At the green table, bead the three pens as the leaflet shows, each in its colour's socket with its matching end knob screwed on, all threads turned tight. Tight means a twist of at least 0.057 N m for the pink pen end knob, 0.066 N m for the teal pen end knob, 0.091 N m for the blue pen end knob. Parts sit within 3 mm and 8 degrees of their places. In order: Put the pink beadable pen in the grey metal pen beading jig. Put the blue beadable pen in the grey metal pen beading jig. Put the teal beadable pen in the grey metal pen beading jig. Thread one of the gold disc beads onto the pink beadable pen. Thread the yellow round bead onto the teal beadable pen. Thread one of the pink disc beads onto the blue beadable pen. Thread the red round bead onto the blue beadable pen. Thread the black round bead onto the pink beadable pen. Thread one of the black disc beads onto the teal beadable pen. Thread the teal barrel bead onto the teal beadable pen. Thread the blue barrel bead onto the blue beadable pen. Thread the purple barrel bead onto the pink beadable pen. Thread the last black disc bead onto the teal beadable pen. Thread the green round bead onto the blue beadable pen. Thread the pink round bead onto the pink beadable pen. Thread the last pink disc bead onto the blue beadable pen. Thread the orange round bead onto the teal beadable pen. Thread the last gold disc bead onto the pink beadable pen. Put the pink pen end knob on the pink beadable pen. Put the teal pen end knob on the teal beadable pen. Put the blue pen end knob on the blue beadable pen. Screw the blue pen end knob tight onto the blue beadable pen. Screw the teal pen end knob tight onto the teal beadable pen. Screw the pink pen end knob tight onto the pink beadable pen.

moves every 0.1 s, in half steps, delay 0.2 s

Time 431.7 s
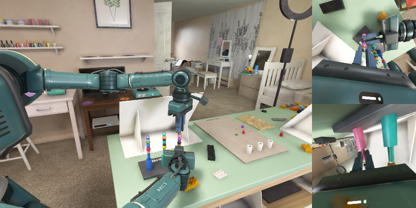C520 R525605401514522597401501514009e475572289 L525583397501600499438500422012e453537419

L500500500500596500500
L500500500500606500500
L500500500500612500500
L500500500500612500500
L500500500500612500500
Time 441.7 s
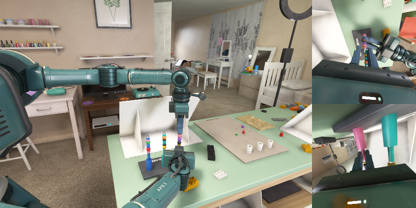C520 R525605401514522597401501514009e475571289 L525583397501600499495499400020e453532421

L500500500500428500500
L500498500500404500500
L500500500500392500500
L500500500500388500500e502498499
L500500500498388501500
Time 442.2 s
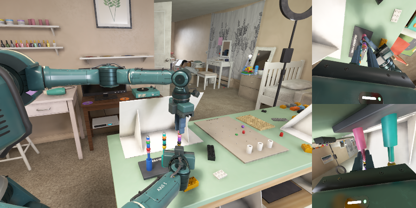C520 R525605402514522597401501514009e475571289 L525583397501600499558499418020e453532421

L500498500498388501500
L500500500500388500500
L500502500501388502500e499498498
L500500500500388500500
L500498500500386500500
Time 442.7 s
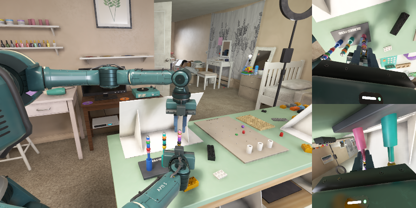C520 R525605401514522597401501514009e475572289 L525584397500600499600500508020e453532421

L500500500498386501500
L500502500498388501500
L500500500500388500500e502500499
L499500498500388500500
L500500500500388500500
